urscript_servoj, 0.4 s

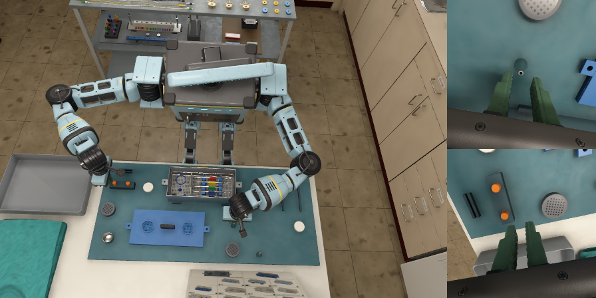R joints 114 79 -85 120 91 -93 -49, 407 -396 165, 1 0 -100, 100 0 1, 12. L joints 101 28 -81 91 78 -92 61, 532 124 86, 0 -1 -100, -1 -100 1, 25. Torso joints 420. Base. Camera 892 14 1358, -48 4 -88, -2 100 5
servoj([1.9951, 1.3775, -1.4875, 2.0875, 1.5945, -1.6259, -0.8609]) # right
rq_move(226) # right
servoj([1.7712, 0.4893, -1.4074, 1.5868, 1.3627, -1.6115, 1.0610]) # left
rq_move(197) # left
set_torso([0.420])
set_base([0.000, 0.000, 0.0000])

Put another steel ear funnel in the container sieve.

servoj([1.7619, 0.4885, -1.4118, 1.5847, 1.3521, -1.6039, 1.0613]) # left
